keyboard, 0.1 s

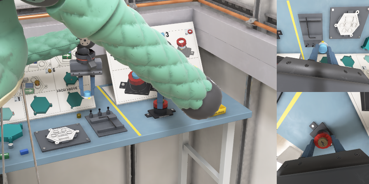R 81 749 1549, 0 100 0, 10 0 99, 54. L -188 667 1467, 0 100 0, -99 0 -16, 27. Base. Camera 798, 0 41 91, 100 1 0

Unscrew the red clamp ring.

R> q12 x9 L> x5
